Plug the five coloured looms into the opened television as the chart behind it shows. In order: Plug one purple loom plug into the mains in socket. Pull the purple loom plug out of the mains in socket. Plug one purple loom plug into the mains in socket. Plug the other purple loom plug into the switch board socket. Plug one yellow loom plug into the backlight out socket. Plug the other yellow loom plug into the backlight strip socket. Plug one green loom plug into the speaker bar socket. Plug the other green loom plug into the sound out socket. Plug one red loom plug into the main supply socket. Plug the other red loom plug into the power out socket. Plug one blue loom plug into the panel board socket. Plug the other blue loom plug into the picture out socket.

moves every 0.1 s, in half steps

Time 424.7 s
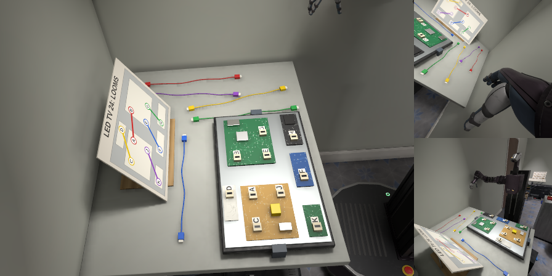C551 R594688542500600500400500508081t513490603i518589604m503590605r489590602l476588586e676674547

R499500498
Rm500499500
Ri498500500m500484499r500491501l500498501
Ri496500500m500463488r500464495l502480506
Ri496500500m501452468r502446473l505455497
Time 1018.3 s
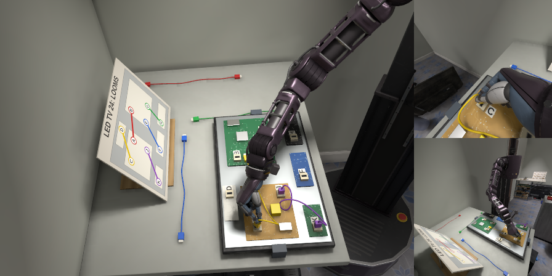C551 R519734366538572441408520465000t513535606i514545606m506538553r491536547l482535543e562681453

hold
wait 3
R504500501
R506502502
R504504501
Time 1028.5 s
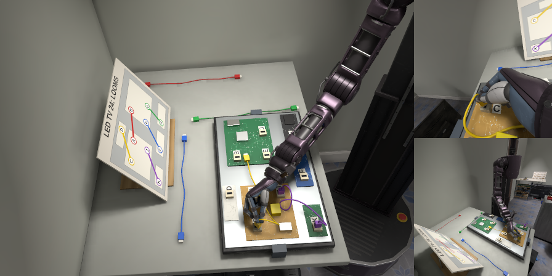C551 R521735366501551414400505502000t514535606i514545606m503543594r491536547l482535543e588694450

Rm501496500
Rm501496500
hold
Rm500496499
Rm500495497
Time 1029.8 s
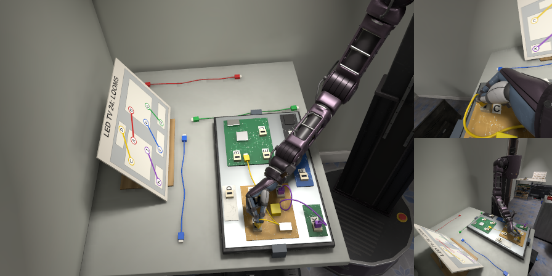C551 R521735366501551414400505502000t514535606i514545606m504535592r491536547l482535543e586693451

Re474494517
Re474494517
Re473492515
Re471490514
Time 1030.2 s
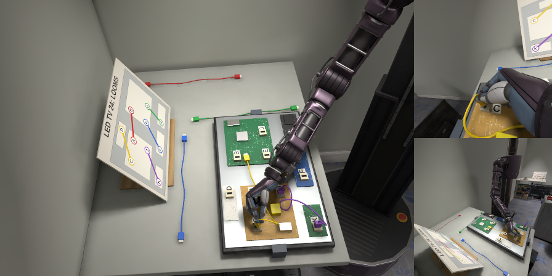C551 R521735366501551414400505502000t514535606i514545606m504534592r491536547l482535543e581692455

Re471488514
Re469486514
Re465484512
Re461482511
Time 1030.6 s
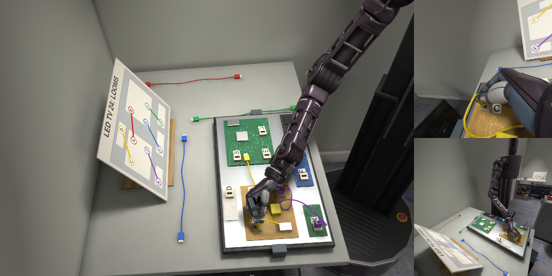C551 R521735366501551414400505502000t514535606i514545606m504534592r491536547l482535543e575689457

R502504499500504500500e473488506
R502504499500512500500
R505504497498522499500
R507504496498532499500
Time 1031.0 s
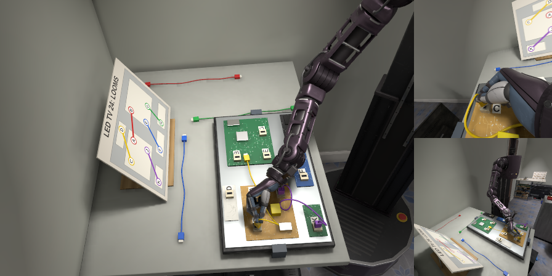C551 R520735366494550414401505509000t514535606i514545606m504534592r491536547l482535543e574689457

R509504497498538499500
R507504496498542499500
R507504496498538499500e537508459
R506504495498530499500
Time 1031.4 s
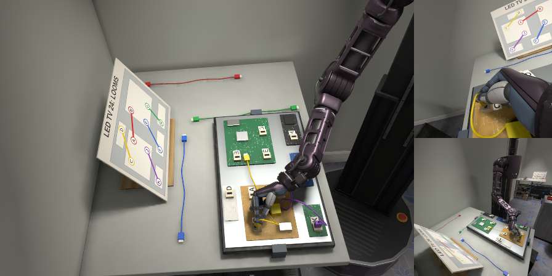C551 R521735366472549418407505535000t514535606i514545606m504534592r491536547l482535543e584692450

R502502499500520500500
R502502499500510500500
hold
hold
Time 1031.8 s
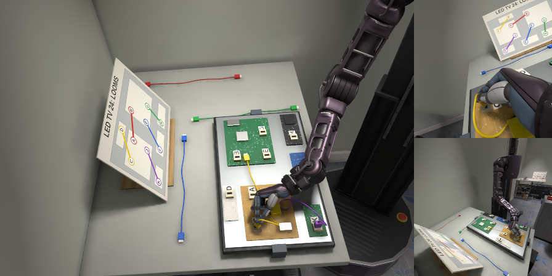C551 R521735366465549420410505543000t514535606i514545606m504534592r491536547l482535543e586692447

hold
hold
Rm500503503
hold
Rm500503503
Rm500502503
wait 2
Rm500502502
Rm500502502
hold
Rm500502502
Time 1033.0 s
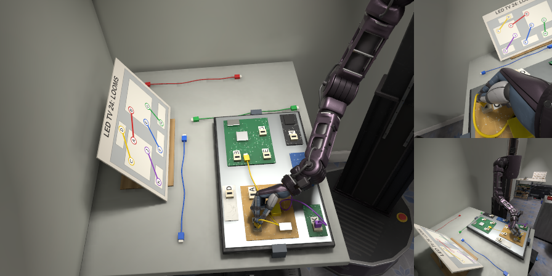C551 R521735366465549420410505543000t514535606i514545606m504538598r491536547l482535543e586692447

hold
Rm500501502
Rm500501502
Rm500503503
Rm499504503
hold
Rm499504503
